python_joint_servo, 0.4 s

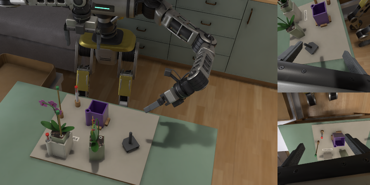R joints 115 21 -84 105 -63 98 -93, 340 -28 306, 0 0 -100, 0 100 0, 110. L joints 67 57 -56 75 -65 89 -109, 497 281 171, -1 -67 -74, -82 42 -38, 110. Torso joints 388. Base. Camera 1406 253 1120, -71 -3 -70, -11 99 7
right.servo_j([2.015, 0.368, -1.466, 1.827, -1.099, 1.711, -1.627])
right.gripper.move(0.110)
left.servo_j([1.164, 0.997, -0.982, 1.301, -1.128, 1.558, -1.903])
left.gripper.move(0.110)
torso.move(0.388)
base.move(0.000, 0.000, 0.000)

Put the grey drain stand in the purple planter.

right.servo_j([2.017, 0.368, -1.464, 1.823, -1.096, 1.714, -1.628])
left.servo_j([1.422, 0.755, -1.324, 1.150, -1.218, 1.562, -1.850])
torso.move(0.386)
